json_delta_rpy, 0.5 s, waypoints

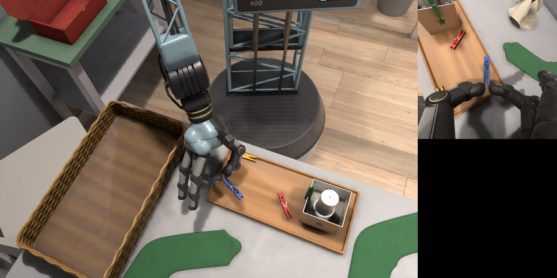R 646 -151 65, 50 25 -83, 61 -78 13, 6, tips 0 -16 157, 30 109 168, 0 13 159, -30 108 169. Camera 1000 -106 889, -49 -9 -87, -3 100 -9

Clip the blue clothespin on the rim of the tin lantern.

{"arm": {"position": {"x": 13.2, "y": 28.3, "z": 37.6}, "rotation": {"roll": -10.4, "pitch": 4.3, "yaw": 0.8}, "grip": 0.00, "thumb": {"thumb_x": 0.0, "thumb_y": 3.9, "thumb_z": -1.9}, "index": {"index_x": 0.0, "index_y": -8.8, "index_z": 5.0}, "middle": {"middle_x": 0.0, "middle_y": -6.2, "middle_z": -2.6}, "ring": {"ring_x": 0.0, "ring_y": -7.8, "ring_z": 4.8}}}
